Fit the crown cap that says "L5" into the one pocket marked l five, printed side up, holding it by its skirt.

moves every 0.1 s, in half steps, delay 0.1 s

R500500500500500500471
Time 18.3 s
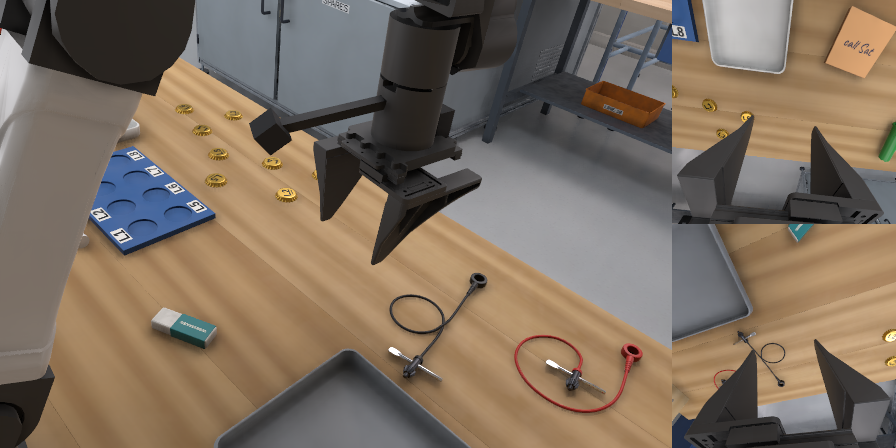C536 R512582355497600498440499580075 L423584473499600498439501580075

R489498512502496498500
R473496531507490497500
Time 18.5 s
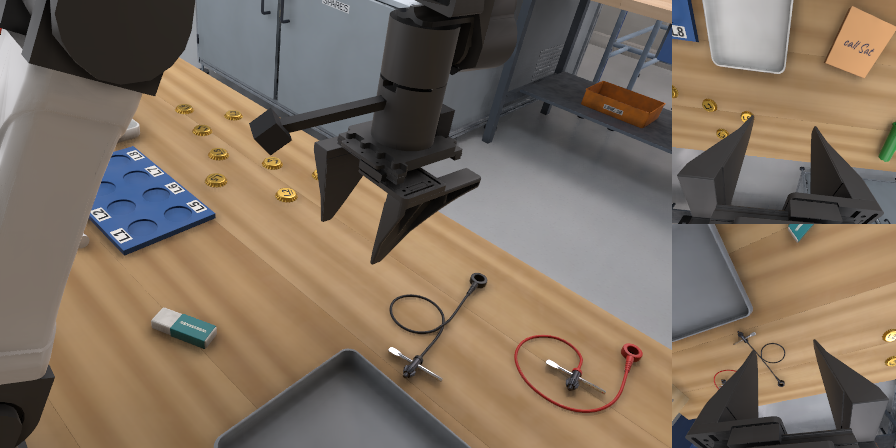C536 R512582356497600498440499580062 L423584473499600498439501580075

R455498554509482494500
R437500571512474492500
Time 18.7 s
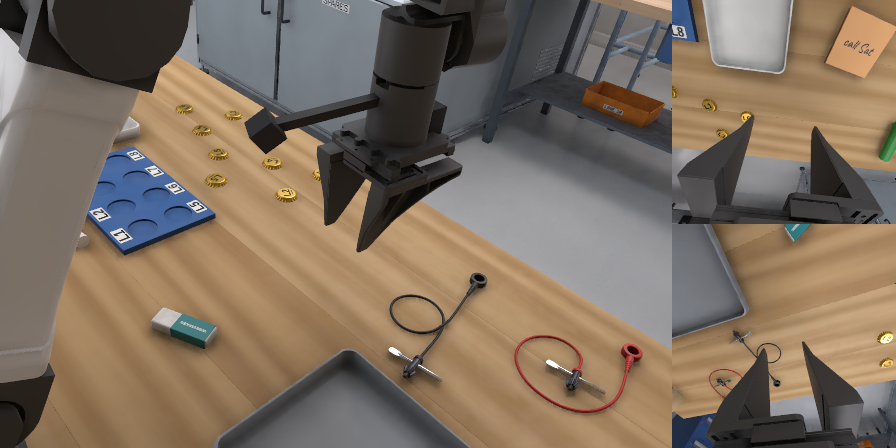C536 R510582359497600500437499577046 L423584473499600498439501580075

R431500582514470492500
R430498586514468492500
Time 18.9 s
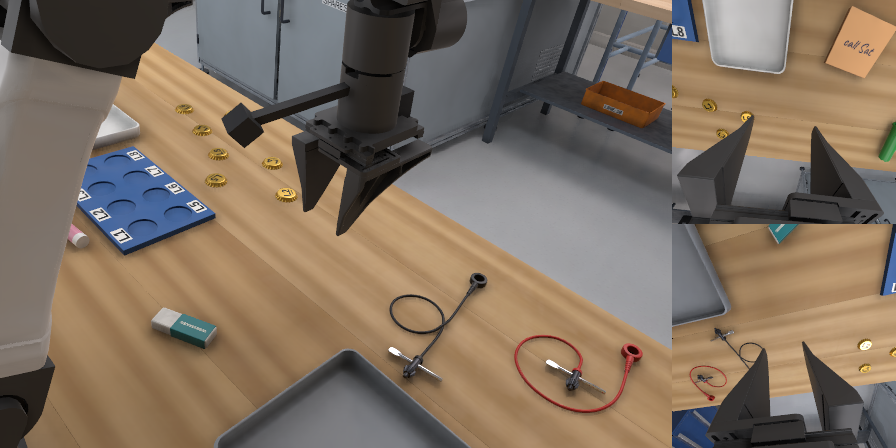C536 R504583366500600503430498571046 L423584473499600498439501580075

R434506589513470494500
R433516593511470496500
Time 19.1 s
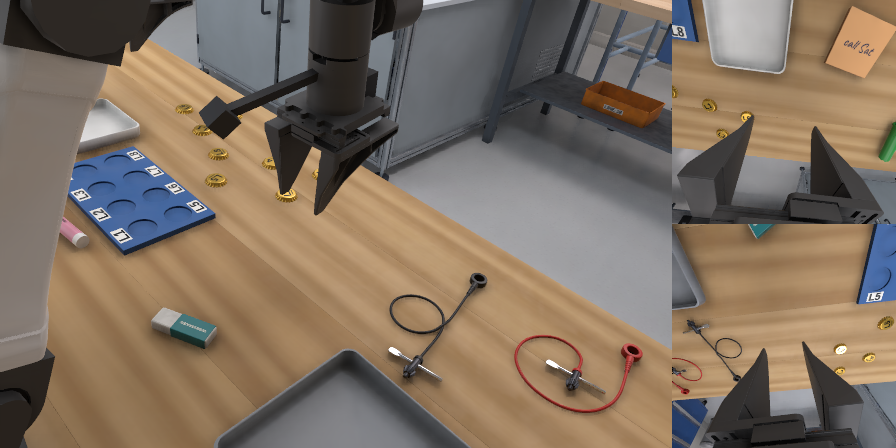C536 R496583376502600508421496561046 L423584473499600498439501580075

R433522595511468496500
R431526594509466496500
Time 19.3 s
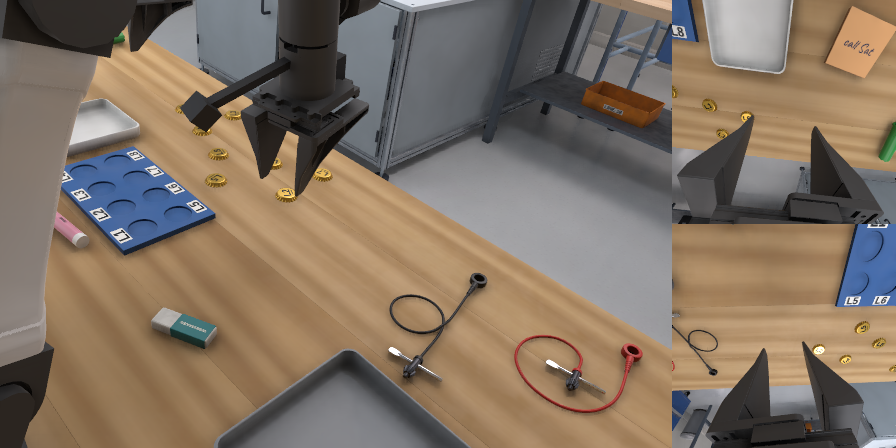C536 R492584382502599511417496555046 L423584473499600498439501580075

R435524595509466494500
R437522596510466492500
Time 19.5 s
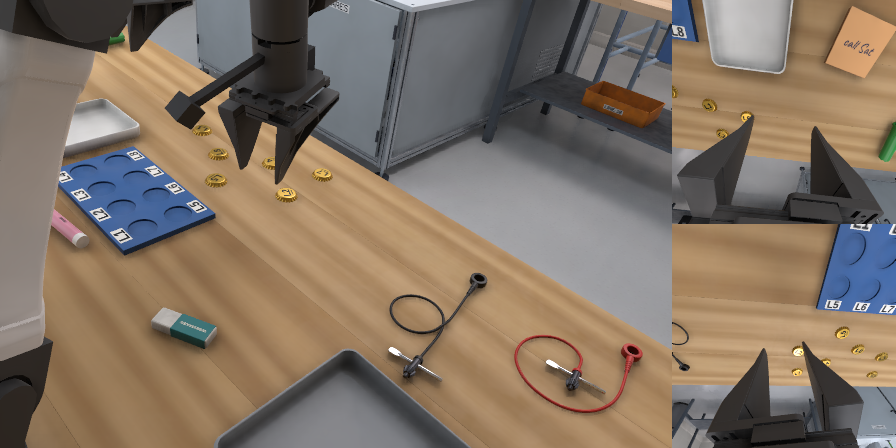C536 R486586390502599514411496546046 L423584473499600498439501580075

R444520589512468492500
R447518581512472492500
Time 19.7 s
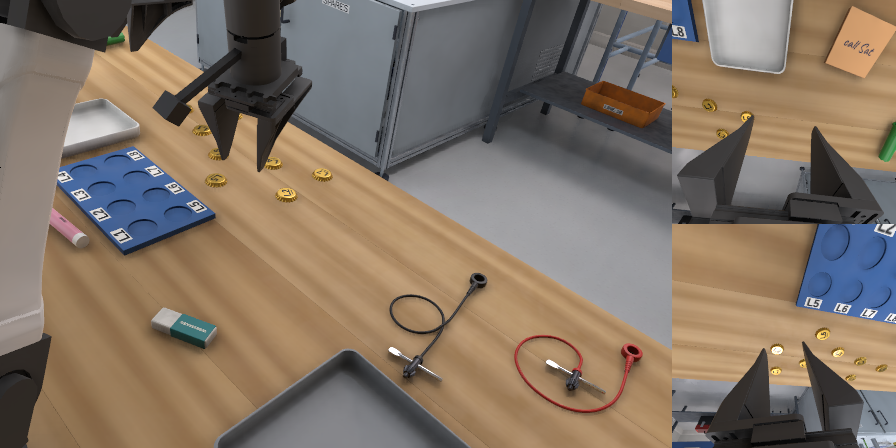C536 R480588398503598517407496536046 L423584473499600498439501580075

R456516567509476494500
R467516553505480495500
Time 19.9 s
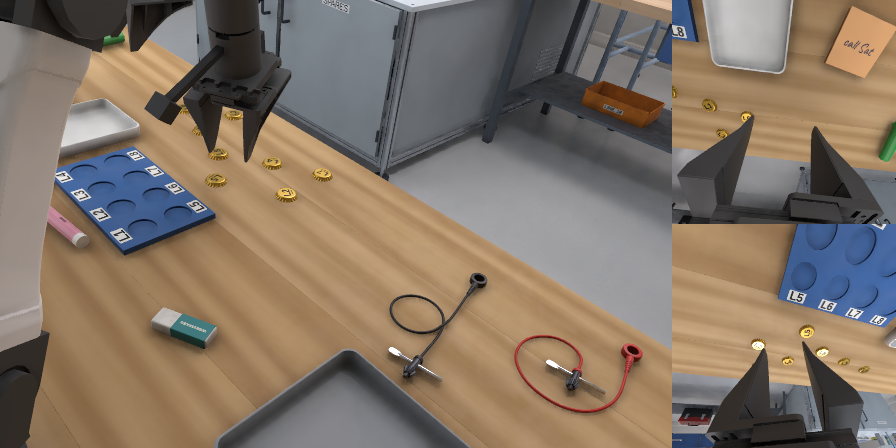C536 R475589404503598521404497529046 L423584473499600498439501580075

R479514535503486496500
R490510520503492496500
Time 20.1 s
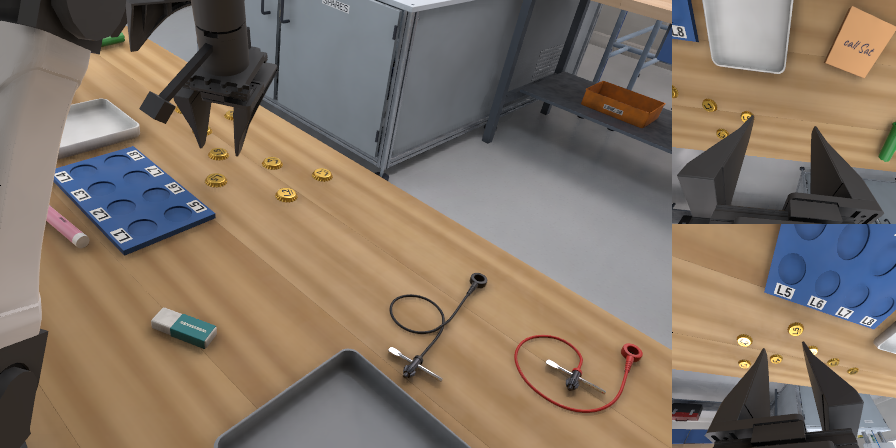C536 R472591408503597522403498523046 L423584473499600498439501580075

hold
R500506508
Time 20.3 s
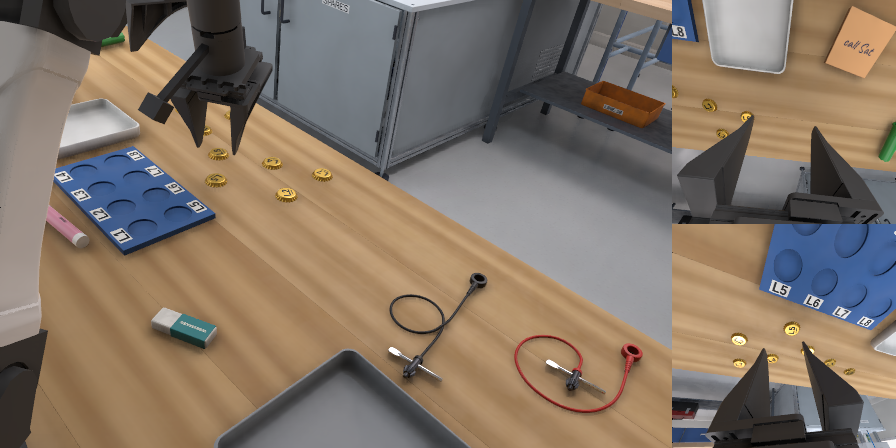C536 R471591409503597523402498522046 L423584473499600498439501580075

hold
R499514506
R498524510498500500500
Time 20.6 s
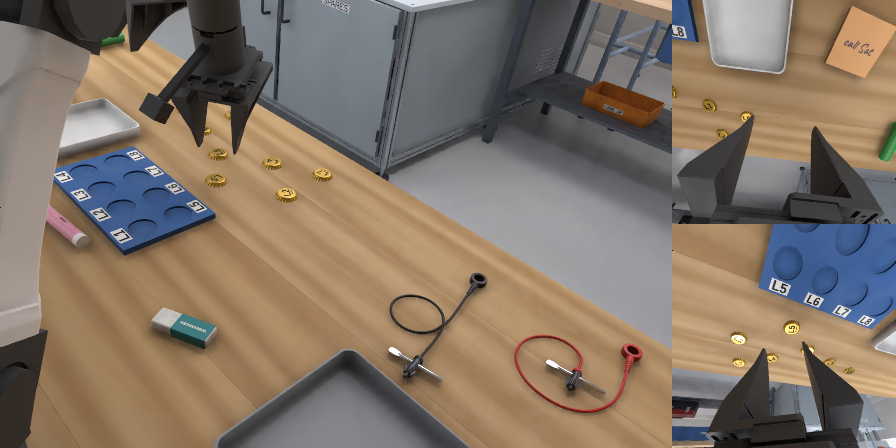C536 R471591410503597524402498522046 L423584473499600498439501580075

R495538513
R490550518
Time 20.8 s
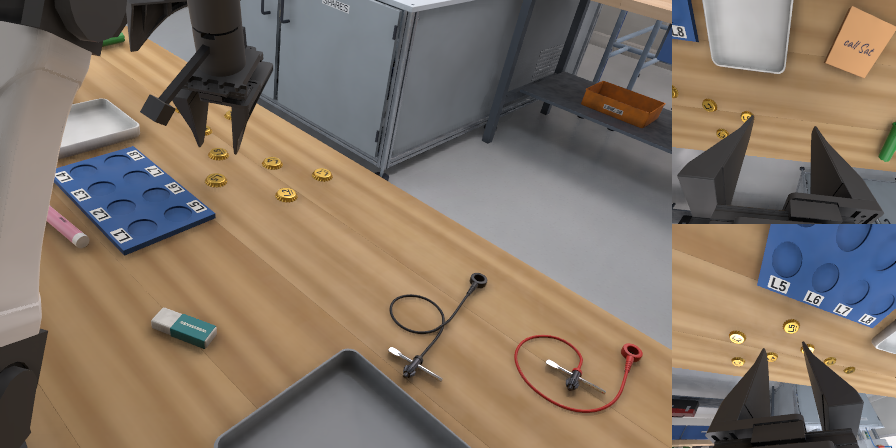C536 R471592410503597524403498522046 L423584473499600498439501580075

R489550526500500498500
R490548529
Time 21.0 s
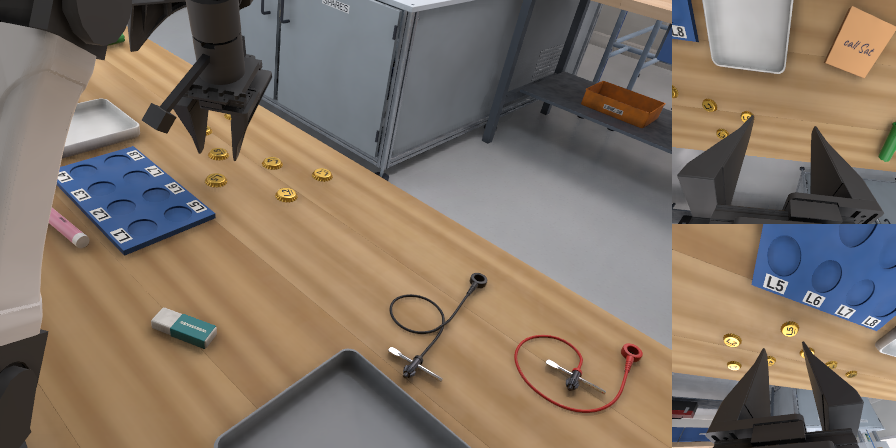C536 R471596412503597524402498522046 L423584473499600498439501580075

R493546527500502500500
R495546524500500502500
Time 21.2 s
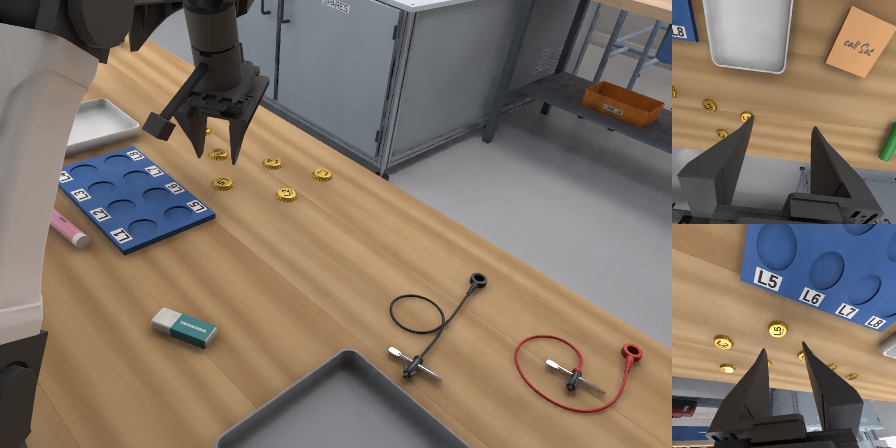C536 R470599415504597525402498522046 L423584473499600498439501580075

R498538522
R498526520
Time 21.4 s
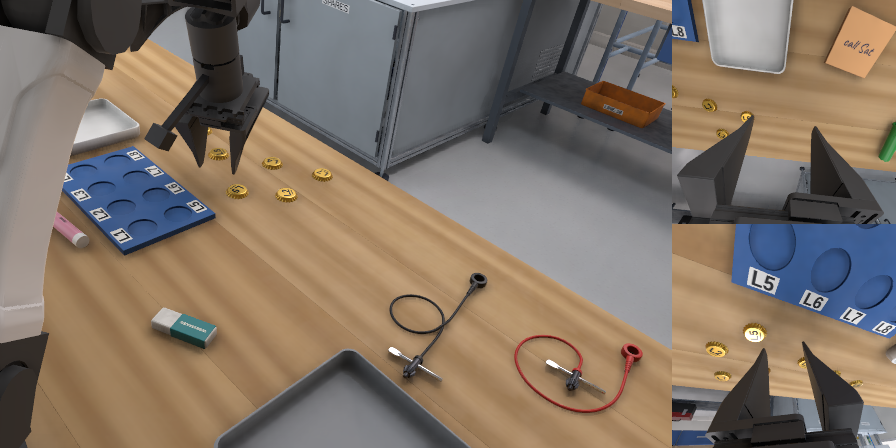C536 R470603416503597524403498522046 L423584473499600498439501580075

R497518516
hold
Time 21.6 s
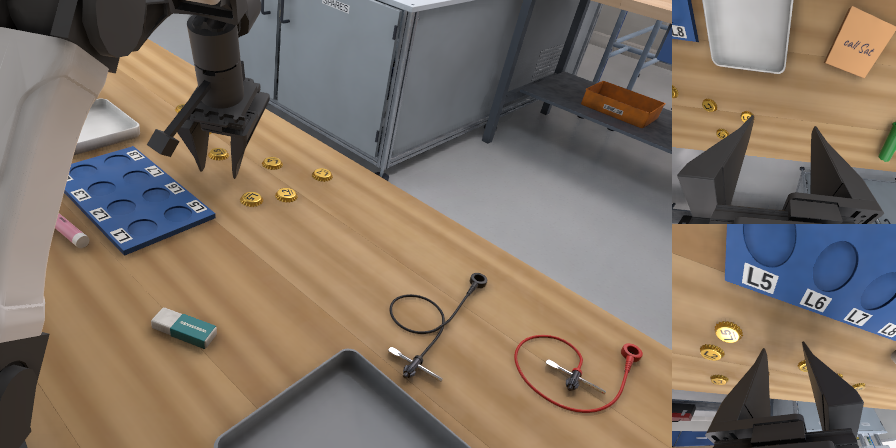C536 R470605417503597524403498522046 L423584473499600498439501580075

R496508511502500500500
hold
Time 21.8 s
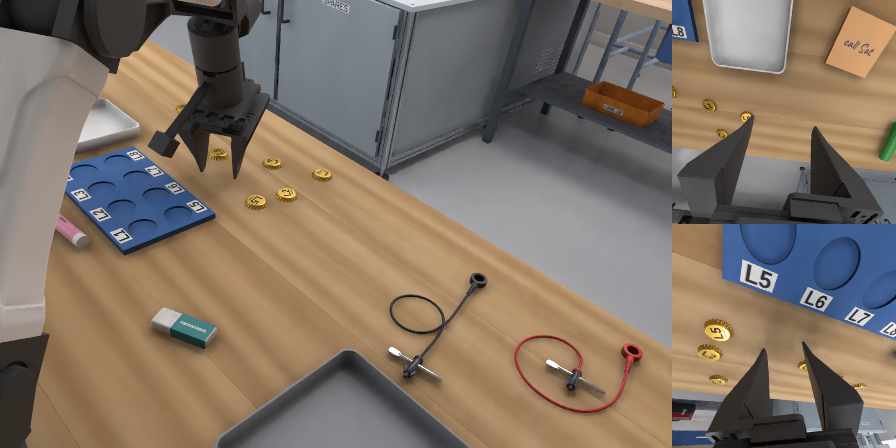C536 R470605417503597525403498522046 L423584473499600498439501580075

hold
R503494505502502500500
R517474497504508499500
R525466487502510498500
R534464474502514500500
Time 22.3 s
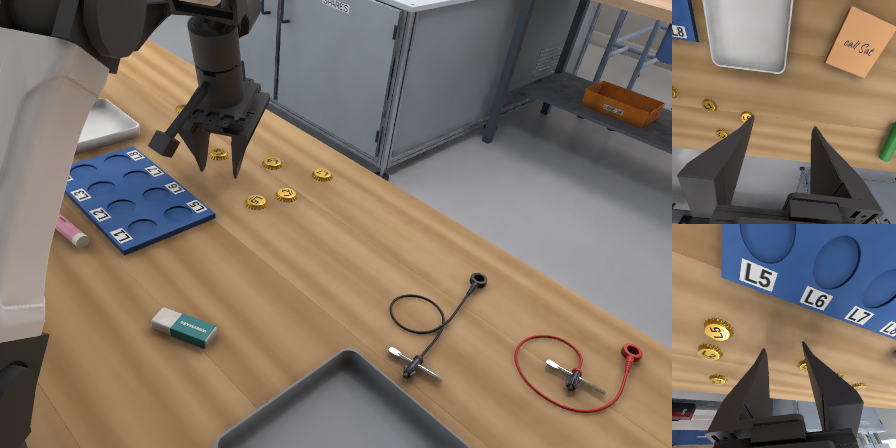C536 R471604417504597524403498524046 L423584473499600498439501580075

R539470469502514500500
R543474470504514501500
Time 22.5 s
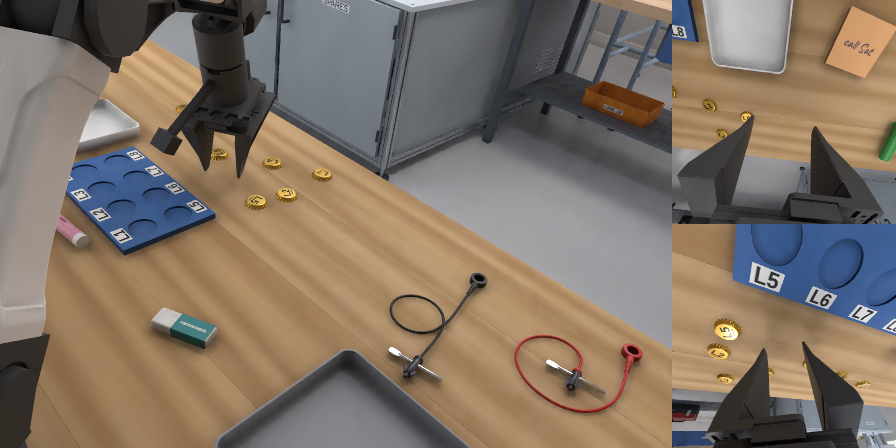C536 R474603415504597524404498527046 L423584473499600498439501580075

R542482472506514501500
R540490471504512501500
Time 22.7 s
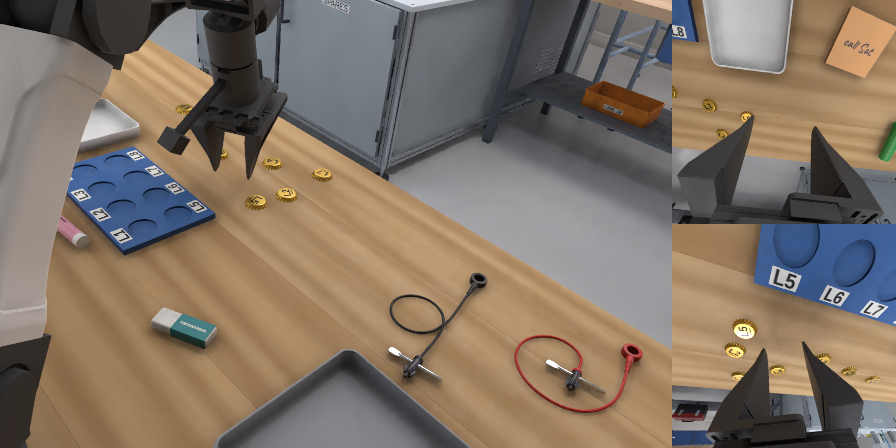C536 R477601412505597524405497530046 L423584473499600498439501580075

R536500472504510501500
R531506476502508500500
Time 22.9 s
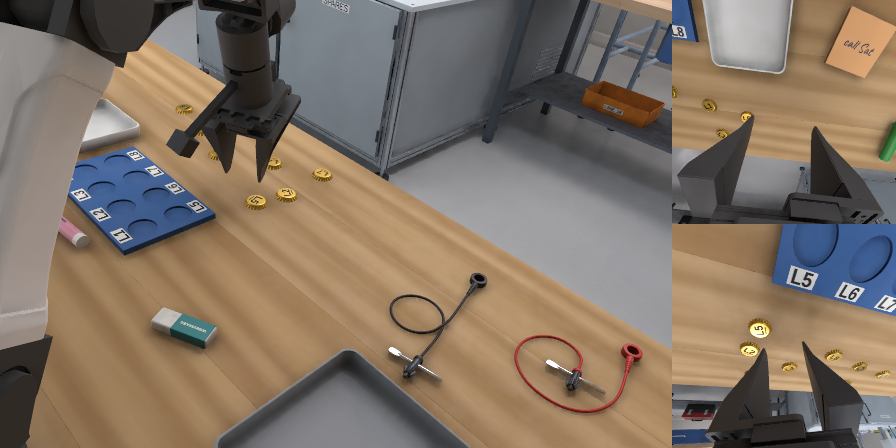C536 R481601410506597525406497534046 L423584473499600498439501580075

R526510481502506500500
R519510487
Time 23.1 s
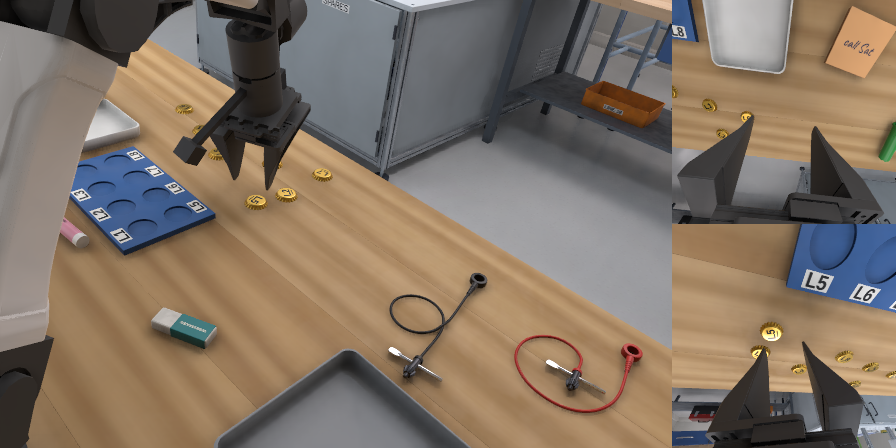C536 R484603407506597524407497537046 L423584473499600498439501580075

R511506494
hold
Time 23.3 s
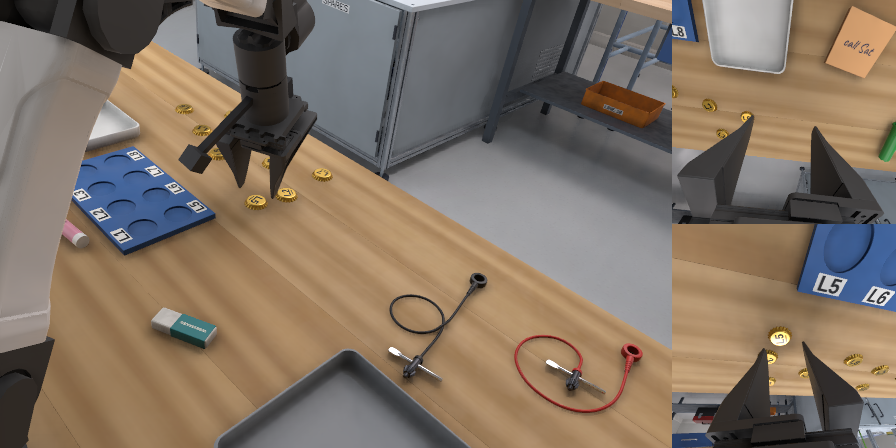C536 R485604406506597523407497538046 L423584473499600498439501580075

hold
hold
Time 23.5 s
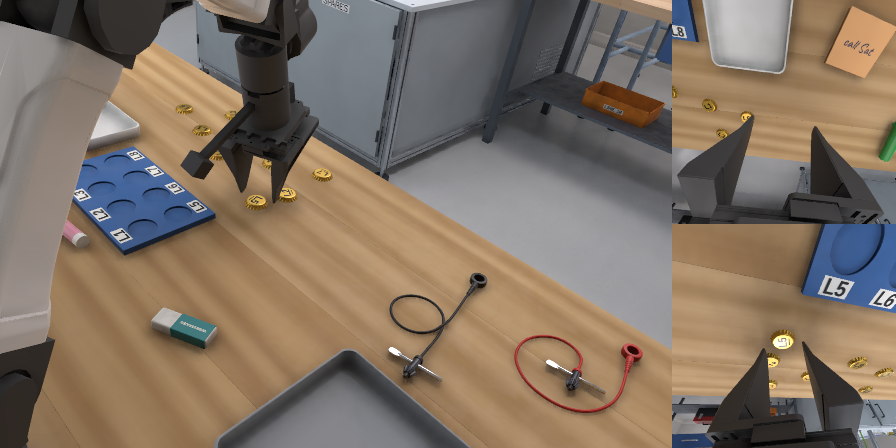C536 R486606406506597523408497538046 L423584473499600498439501580075

R502504500500500500491
R500518500498500502500
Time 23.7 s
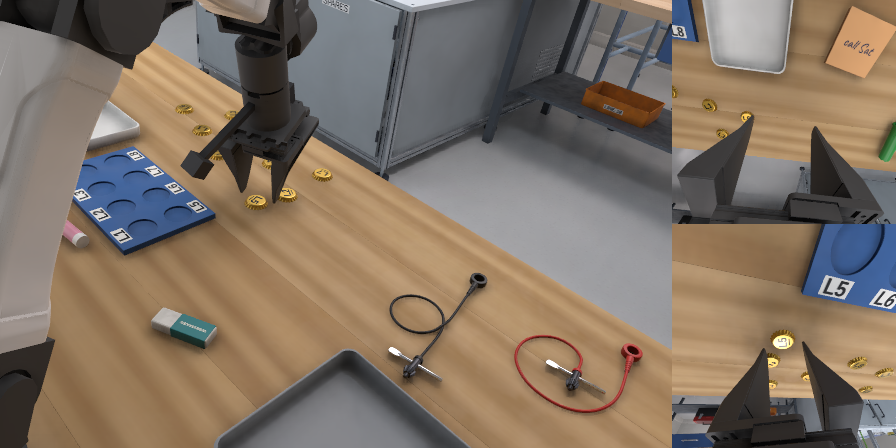C536 R486605406506597523408497538046 L423584473499600498439501580075

R500524498495500503500
R501530496
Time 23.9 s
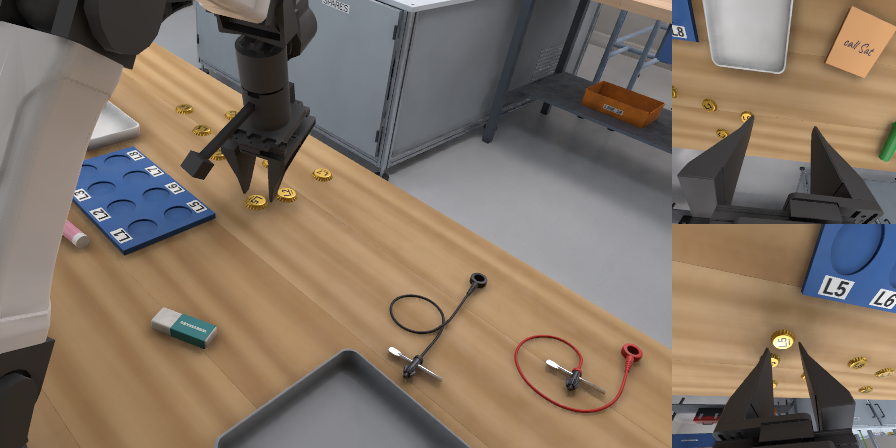C536 R485606406506597523408497538037 L423584473499600498439501580075

R498530498495500503500
R499528496495500503500
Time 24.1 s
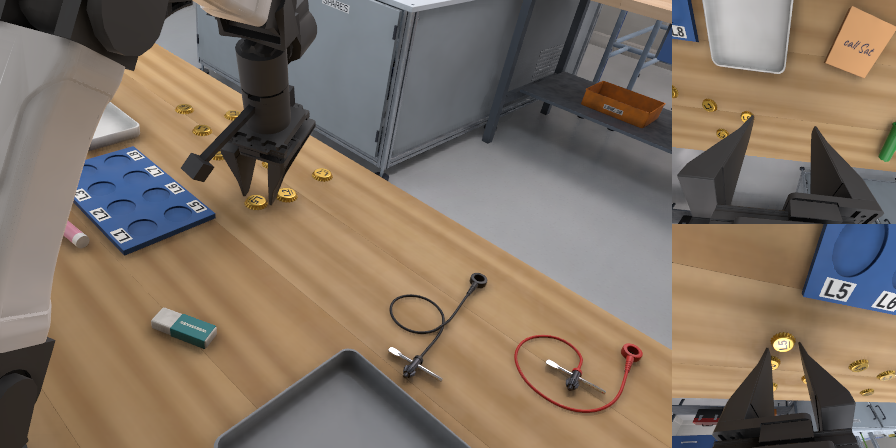C536 R486607406506597522408497538037 L423584473499600498439501580075

R498534489493500505500
R493540482491500504500
R494542480489500506500
R494542480
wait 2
R494542480489500506492
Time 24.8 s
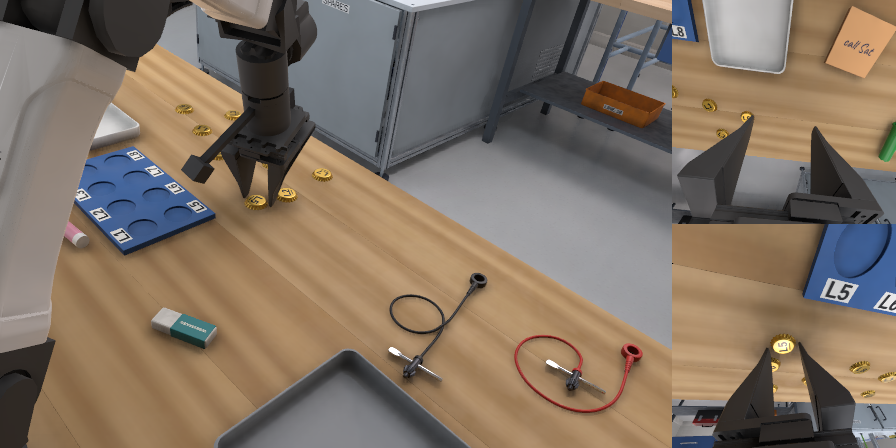C536 R486608406506597522408497538037 L423584473499600498439501580075

hold
hold
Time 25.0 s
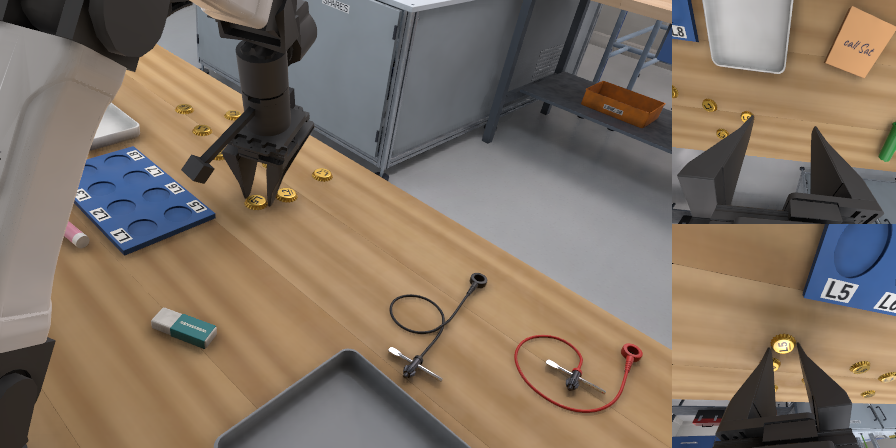C536 R486608406506597522408497538031 L423584473499600498439501580075

R493542482489500506496
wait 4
R490498488500494502509
R483456493508490500500
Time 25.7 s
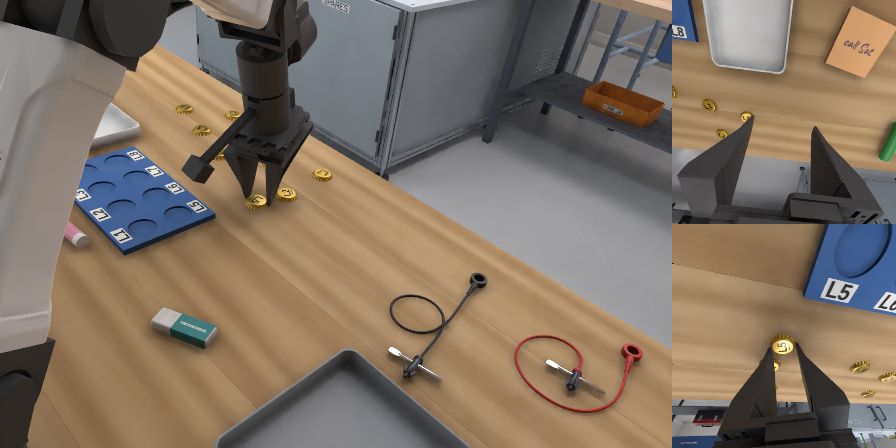C536 R486608406506597522408497538031 L423584473499600498439501580075

R466430485517486497500
R446416483524482492500
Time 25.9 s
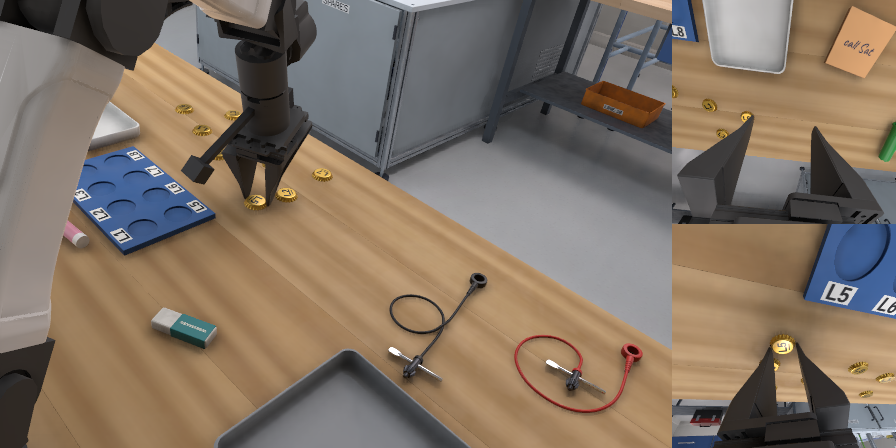C536 R484605404505597523406496535031 L423584473499600498439501580075

R427430476529482489500
R418456470527482489500
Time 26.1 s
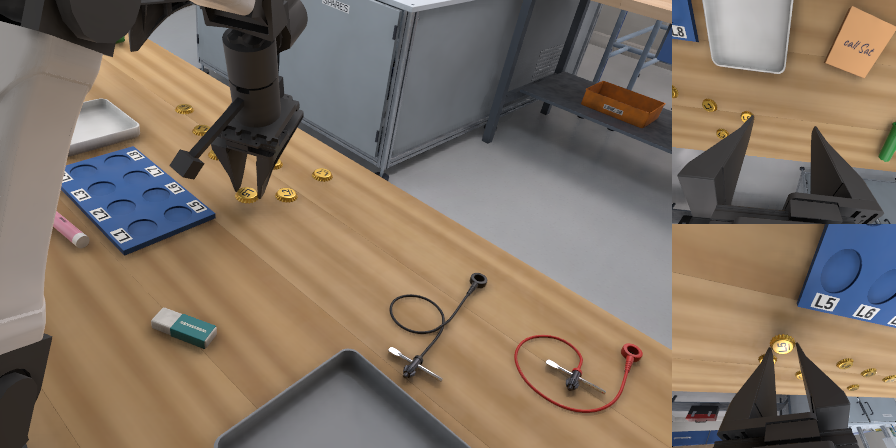C536 R481601402505596528405496532031 L423584473499600498439501580075

R421490464520484492500
R431512466515488495500
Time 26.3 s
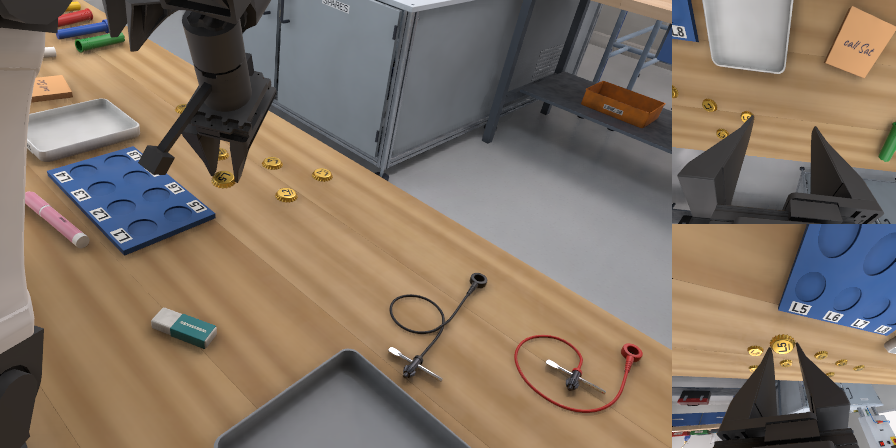C536 R471595400507592539403497524031 L423584473499600498439501580075

R450524474509494498500
R467524481
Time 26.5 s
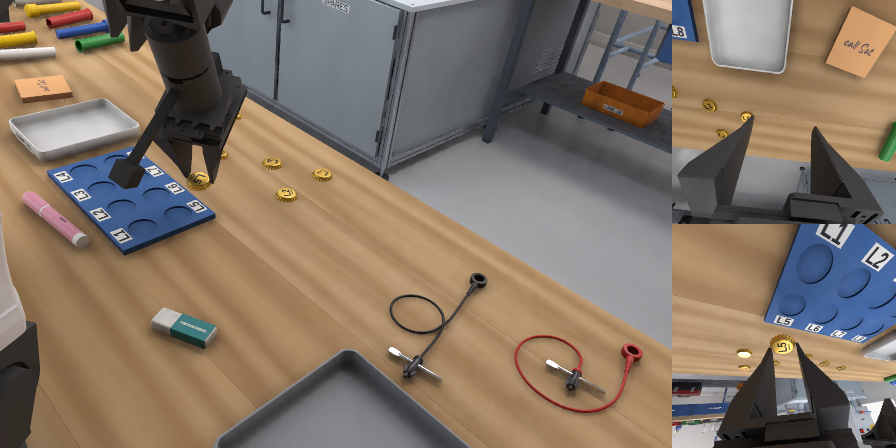C536 R467596397506590542402497521031 L423584473499600498439501580075

R483514493504500499500
hold
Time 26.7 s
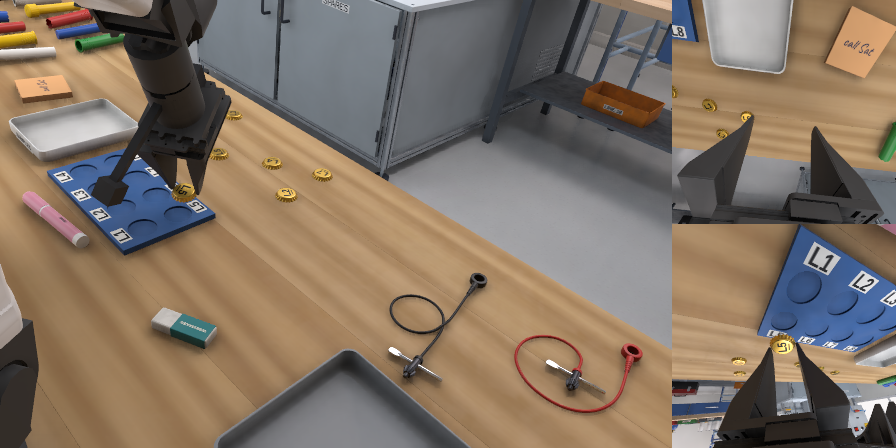C536 R463599395506590543402497520031 L423584473499600498439501580075

hold
R498494500502500498500
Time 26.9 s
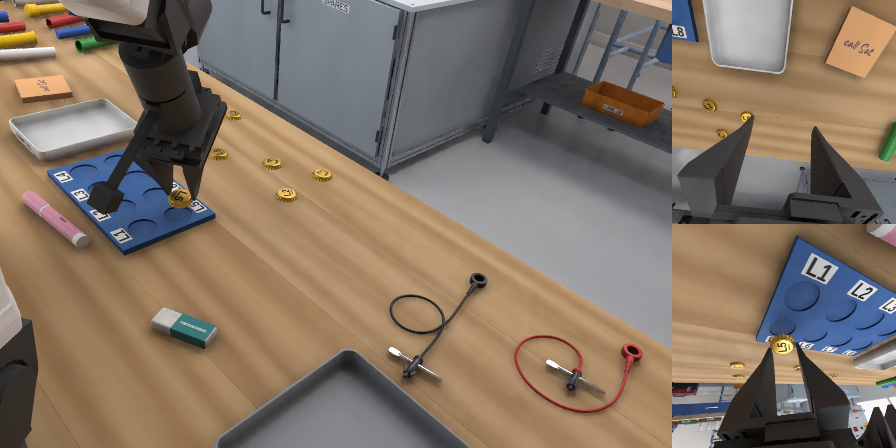C536 R463600395506590543402497519031 L423584473499600498439501580075

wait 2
R494504497
R493512495
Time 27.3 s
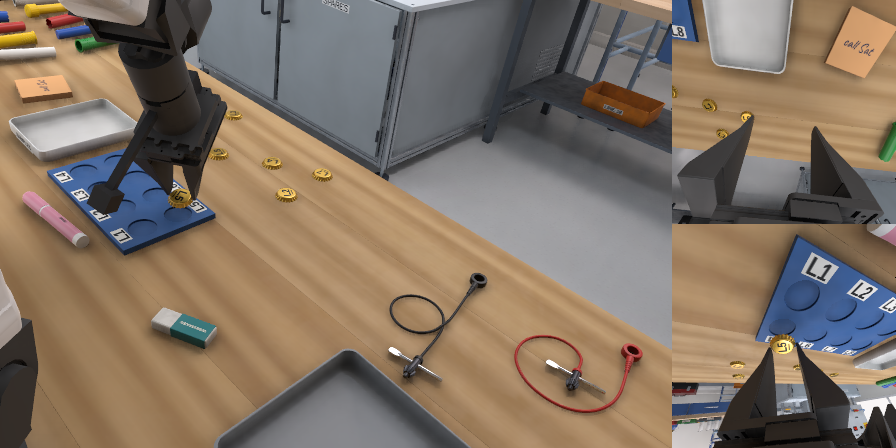C536 R463600395506590543402497519031 L423584473499600498439501580075

R493514495
R494510499504500499500
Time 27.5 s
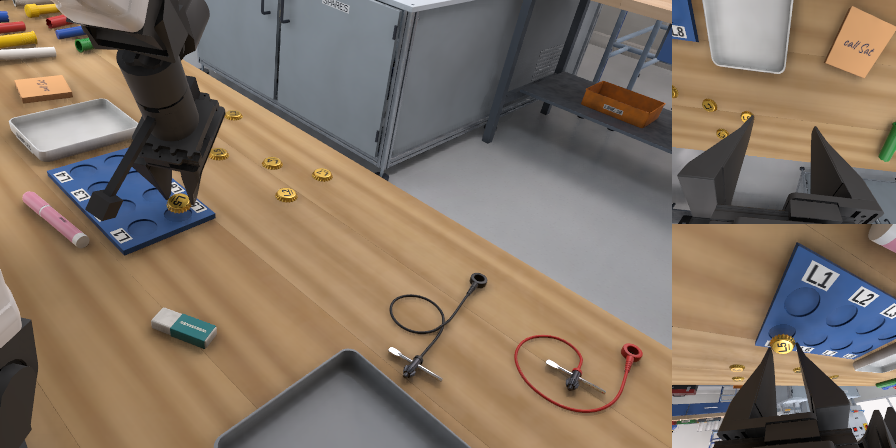C536 R462602394506590543402497519031 L423584473499600498439501580075

hold
hold
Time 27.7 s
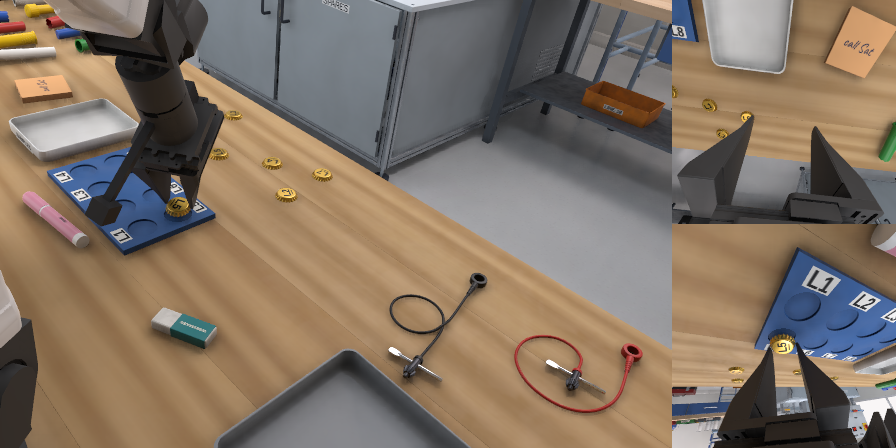C536 R462603394506590544402497519031 L423584473499600498439501580075

hold
R498502498
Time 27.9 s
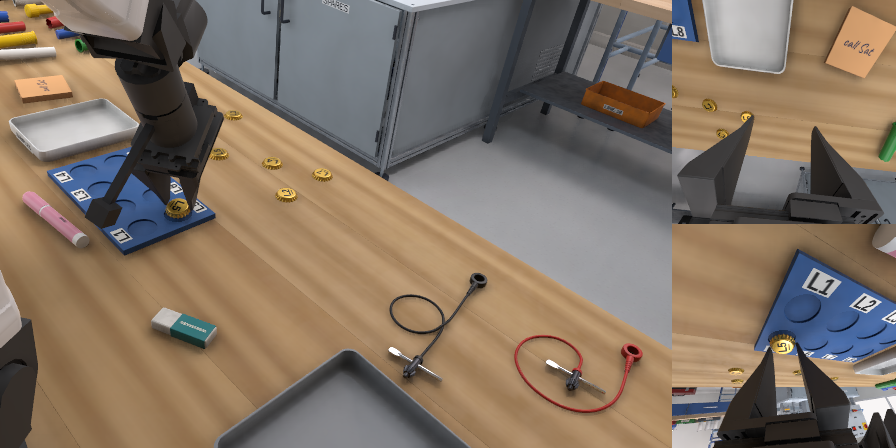C536 R462604394506590544402497519031 L423584473499600498439501580075

R497508495
R497508495
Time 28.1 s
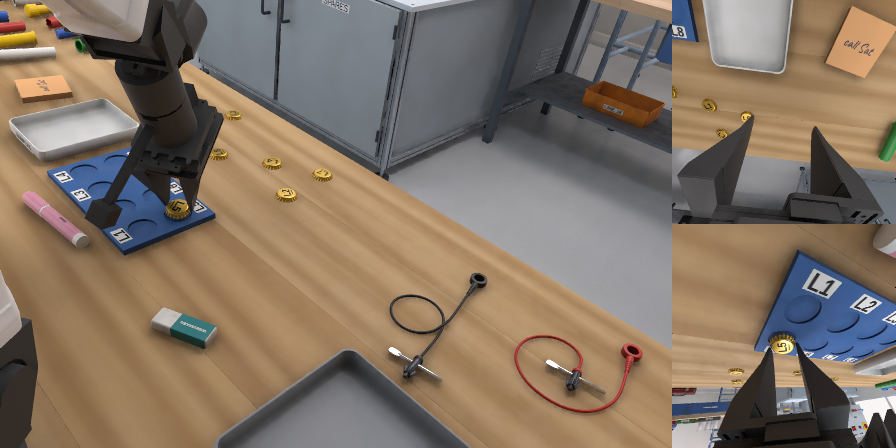C536 R462604394506590544402497519031 L423584473499600498439501580075

R499504496502502500500
R499498496500502500500
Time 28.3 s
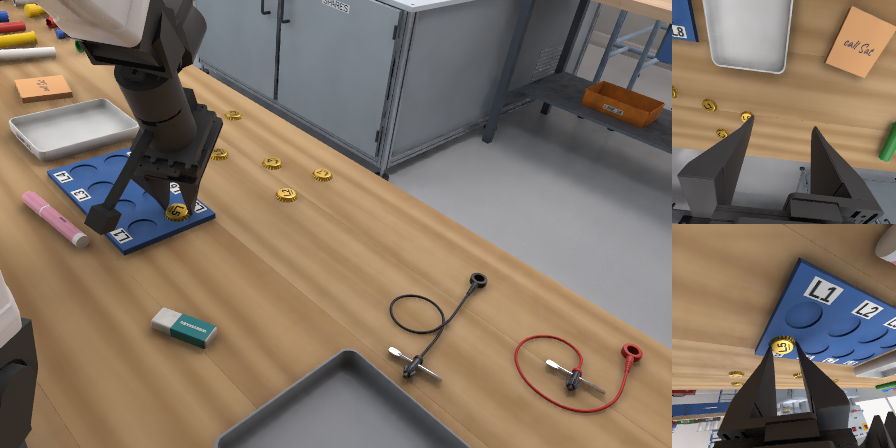C536 R462605394506590544402497519031 L423584473499600498439501580075

R495494493496500501500
hold
hold
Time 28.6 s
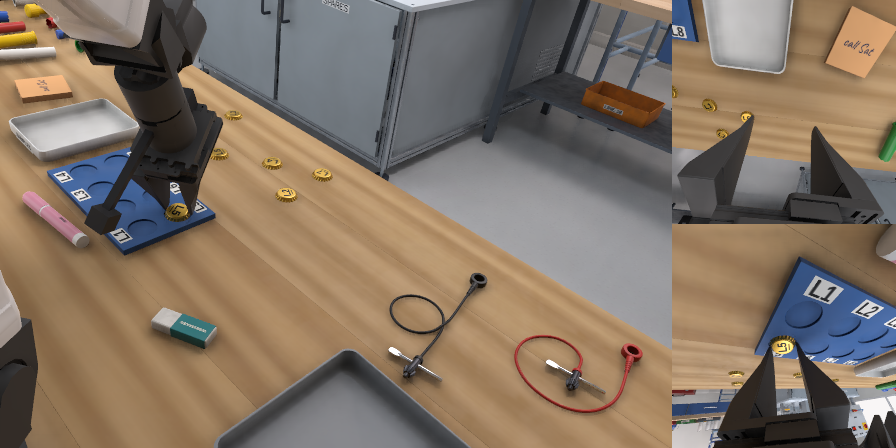C536 R462605393506590544402497519031 L423584473499600498439501580075

hold
R498494500500502500512
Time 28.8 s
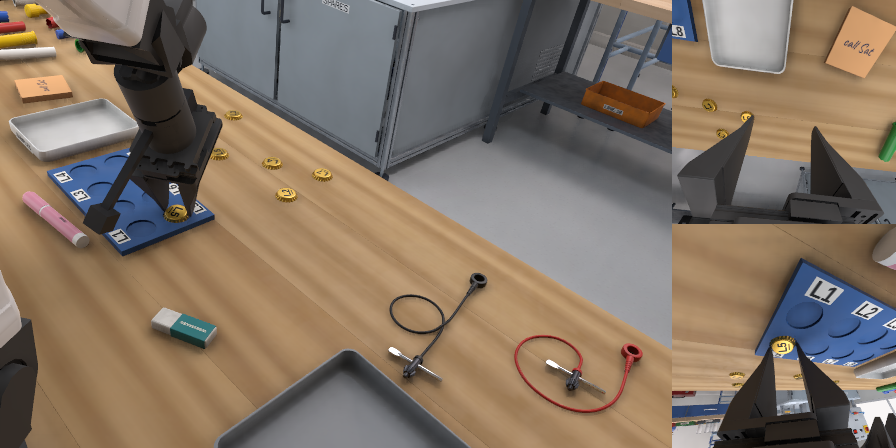C536 R462605393506590543402497519031 L423584473499600498439501580075

hold
hold
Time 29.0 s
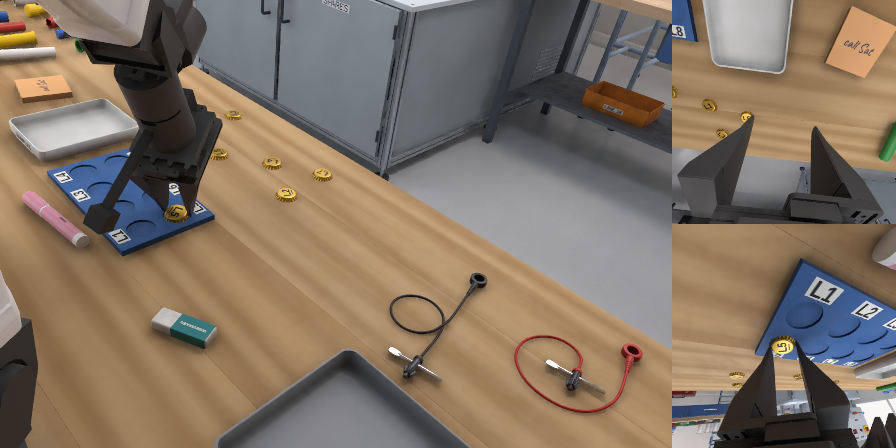C536 R462605393506590543402497519043 L423584473499600498439501580075

hold
R498490500
R500470502502500500500
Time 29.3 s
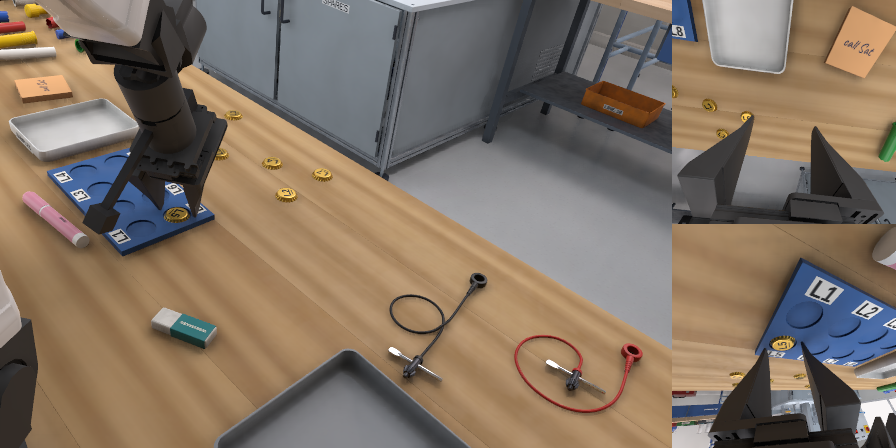C536 R462605393506590543402497519043 L423584473499600498439501580075

R502446502504500499500
R499422496
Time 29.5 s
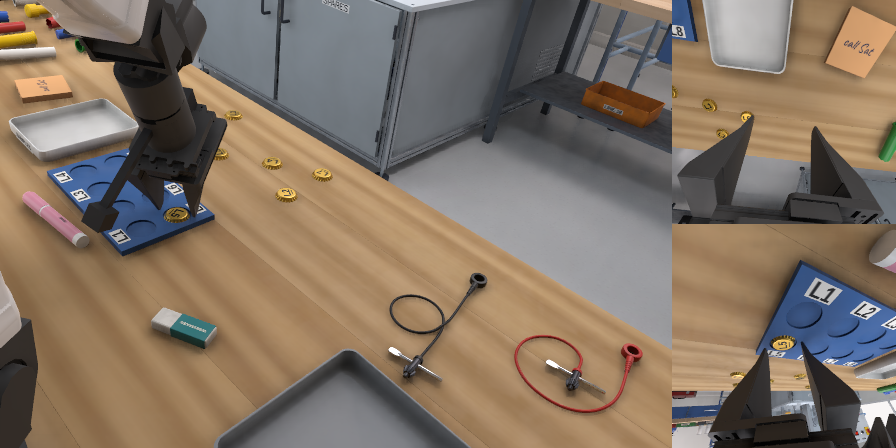C536 R462602392506591542402497519043 L423584473499600498439501580075

R495408483
R493410464
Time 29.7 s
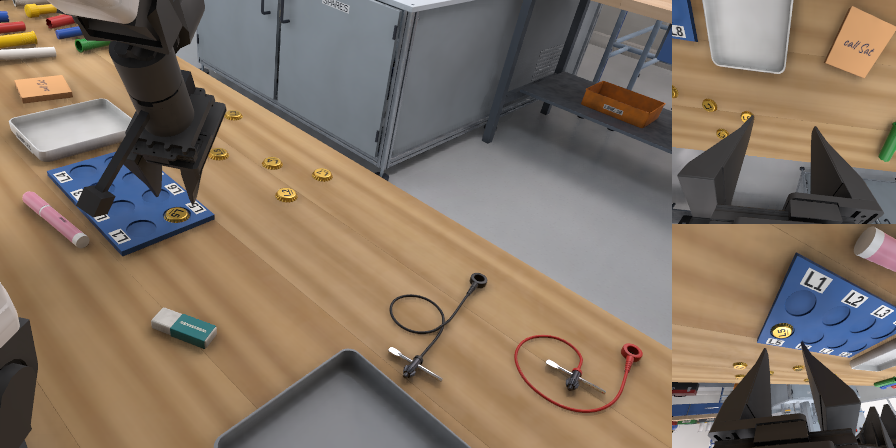C536 R462597391506590543402497519043 L423584473499600498439501580075

R491418451
R488434455
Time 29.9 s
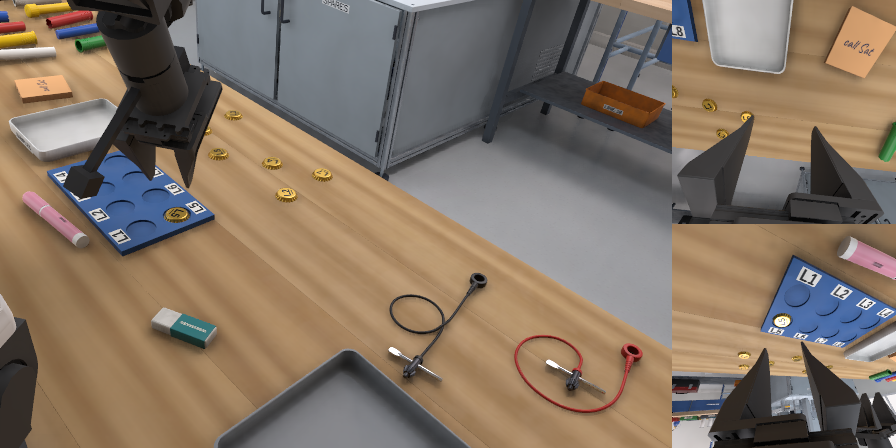C536 R461590387506590543402497519043 L423584473499600498439501580075

R494448466
R498466481
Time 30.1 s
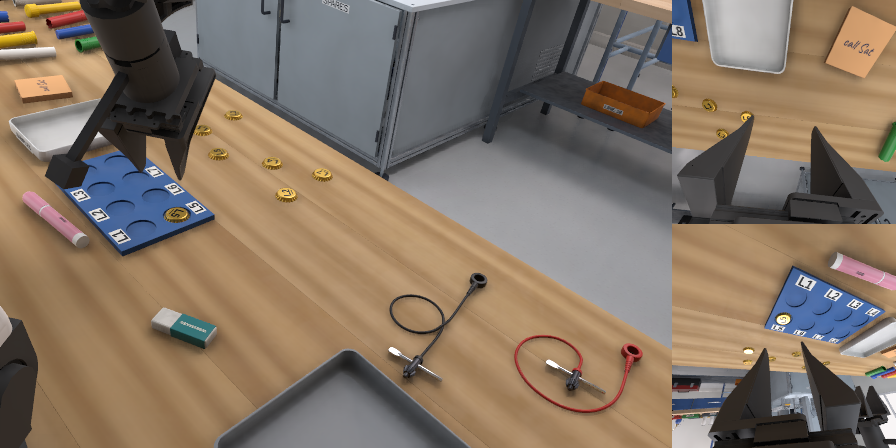C536 R460585383506590543402497519043 L423584473499600498439501580075

hold
hold
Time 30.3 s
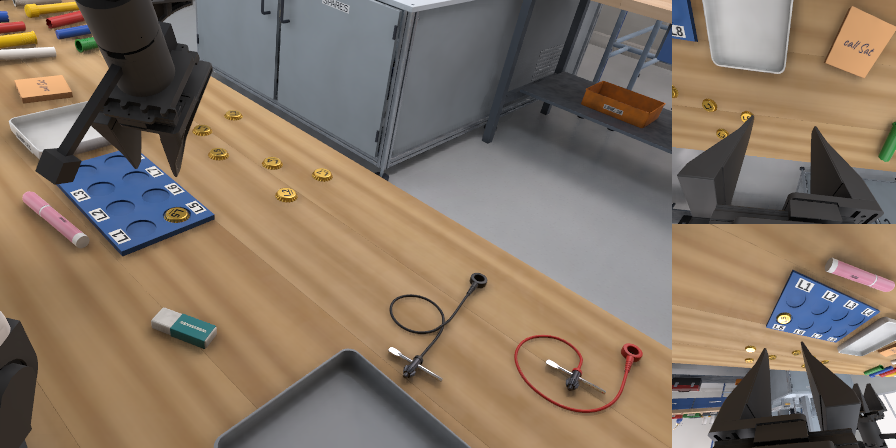C536 R460583381506590543402497519043 L423584473499600498439501580075

hold
hold
